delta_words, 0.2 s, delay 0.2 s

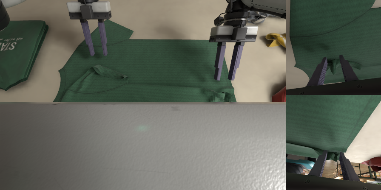R 297 435 268, 0 68 -73, 100 0 0, 40. L -175 432 380, 0 88 -47, 100 0 0, 40. Base. Head 0 66. Camera 1302, 0 91 41, 100 0 0

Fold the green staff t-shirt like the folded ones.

R up 36 away 51 tipaway 13 L up 28 away 36 tipaway 12 B500500500
